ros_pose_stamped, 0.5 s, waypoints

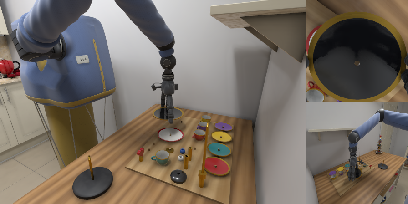R 587 111 116, 1 1 -100, -59 80 0, 152, tips 0 -94 175, 15 90 177, -15 90 177. Base. Camera 954 -623 475, -50 79 -35, 85 53 -1
pose: {position: {x: 0.5874, y: 0.1106, z: 0.1161}, orientation: {x: -0.312, y: 0.950, z: 0.003, w: 0.005}}
gripper: {position: 0.1523}
thumb: {thumb_x: 0.0000, thumb_y: -0.0941, thumb_z: 0.1752}
index: {index_x: 0.0152, index_y: 0.0900, index_z: 0.1774}
middle: {middle_x: -0.0152, middle_y: 0.0905, middle_z: 0.1769}
base: {forward: 0.0000, left: 0.0000, turn_left: 0.000}

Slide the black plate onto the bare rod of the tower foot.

pose: {position: {x: 0.5640, y: -0.0844, z: 0.1493}, orientation: {x: -0.312, y: 0.950, z: 0.001, w: 0.000}}
gripper: {position: 0.1472}
thumb: {thumb_x: 0.0000, thumb_y: -0.0787, thumb_z: 0.1810}
index: {index_x: 0.0152, index_y: 0.0775, index_z: 0.1811}
middle: {middle_x: -0.0152, middle_y: 0.0775, middle_z: 0.1810}
base: {forward: 0.0000, left: 0.0001, turn_left: 0.000}
